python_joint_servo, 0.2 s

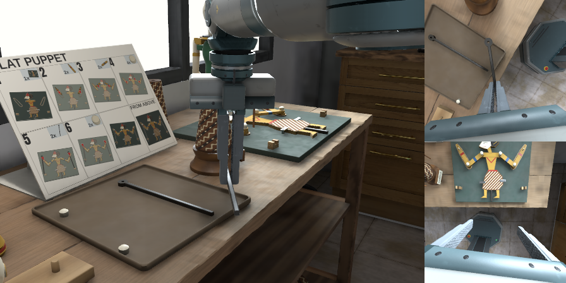R joints 107 33 -79 128 -67 97 -82, 416 -112 286, 0 0 -100, 0 -100 0, 128. L joints 65 93 -70 129 87 -85 -9, 376 498 97, 1 0 -100, -71 -70 -1, 7. Torso joints 615. Base. Camera -27 1003 365, 62 -72 -31, -75 -66 0
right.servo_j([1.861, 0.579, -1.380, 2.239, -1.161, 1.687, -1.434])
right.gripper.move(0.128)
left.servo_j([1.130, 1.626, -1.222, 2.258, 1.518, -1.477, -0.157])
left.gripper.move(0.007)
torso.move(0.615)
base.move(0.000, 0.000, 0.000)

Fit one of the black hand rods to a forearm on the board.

left.servo_j([1.114, 1.661, -1.225, 2.392, 1.514, -1.461, -0.176])
left.gripper.move(0.000)
